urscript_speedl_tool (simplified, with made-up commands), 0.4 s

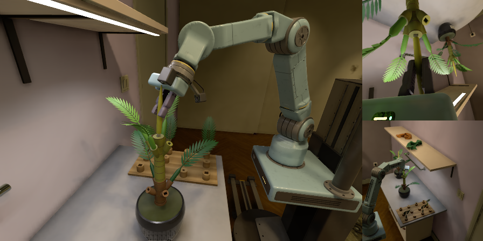R -43 137 381, -41 81 -41, 71 0 -70, 13. Base. Camera 1313, 1 38 92, 100 -3 0

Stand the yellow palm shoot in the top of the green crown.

speedl(in_tool([0.001, 0.000, 0.001, -0.01, 0.00, 0.00]), a=5)
rq_move(255)
set_base([0.000, 0.000, 0.000])
